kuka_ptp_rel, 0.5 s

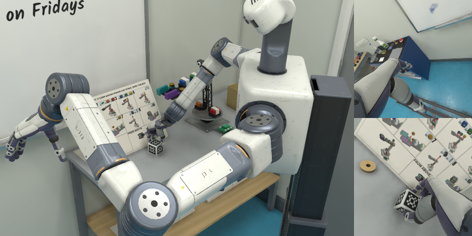R joints 72 67 -122 93 18 -39 107, 494 -458 51, 0 0 -100, 89 -45 0, 34, tips 15 13 125, 15 80 126, 6 44 73, -10 40 65, -21 39 59. L joints 80 55 -52 100 65 -91 36, 599 309 482, 0 0 -100, -100 0 0, 96, tips 15 12 123, 21 -106 124, 4 -106 125, -13 -107 122, -28 -104 102. Torso joints 782. Base. Camera 122 1047 1039, 16 -86 -48, -98 -19 1

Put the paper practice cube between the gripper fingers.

R: PTP_REL {A1 -0.06, A2 -0.04, A3 0.00, A4 -0.08, A5 -0.04, A6 0.05, A7 0.06}
R: GRIP(39.8)
R: SET_thumb({thumb_x -0.1, thumb_y -2.0, thumb_z -0.2})
R: SET_index({index_x -0.5, index_y 2.2, index_z -0.2})
R: SET_middle({middle_x 0.8, middle_y 0.0, middle_z 0.0})
R: SET_ring({ring_x 0.0, ring_y 0.0, ring_z 0.8})
R: SET_little({little_x -0.2, little_y -0.3, little_z -0.2})
L: PTP_REL {A1 0.02, A2 -0.06, A3 -0.02, A4 -0.06, A5 -0.03, A6 -0.01, A7 -0.01}
